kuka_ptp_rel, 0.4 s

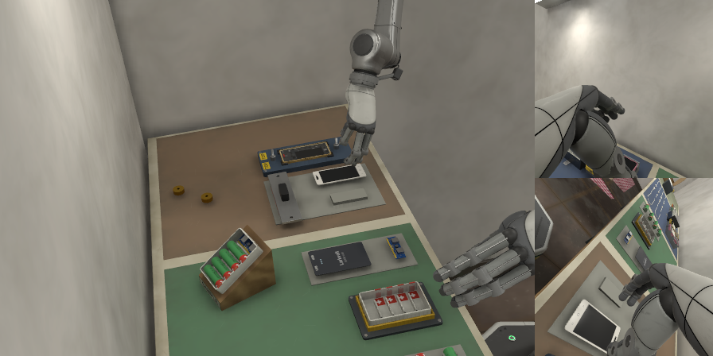R joints -55 80 -14 119 -28 -7 39, 245 -495 91, 23 -35 -91, 60 79 -14, 64, tips 12 11 134, 26 90 136, 7 91 135, -11 43 71. L joints 18 25 -38 126 -15 -59 90, 611 68 340, 53 -61 -59, -85 -35 -40, 104, tips 9 10 133, 25 -112 135, 7 -113 135, -11 -113 131. Torso joints 915. Base. Camera 1149 425 944, -48 -66 -58, -76 64 -10

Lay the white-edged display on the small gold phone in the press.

R: PTP_REL {A1 5.15, A2 1.20, A3 -6.32, A4 -1.56, A5 -0.55, A6 -0.09, A7 -1.46}
R: GRIP(63.8)
L: PTP_REL {A1 -0.06, A2 0.03, A3 0.00, A4 0.07, A5 -0.03, A6 0.01, A7 0.00}
